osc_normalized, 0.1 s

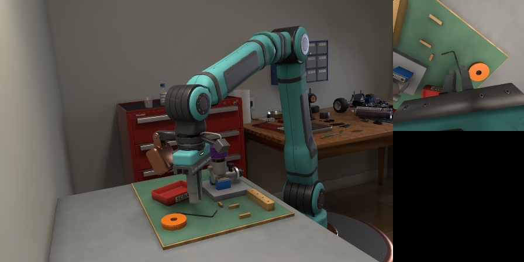R 605 358 61, 0 0 -100, 66 75 0, 13. Camera 803 1072 372, -28 -94 -20, -95 30 -8

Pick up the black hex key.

[0.000, 0.000, 0.000, 0.000, 0.000, 0.000, 0.77]
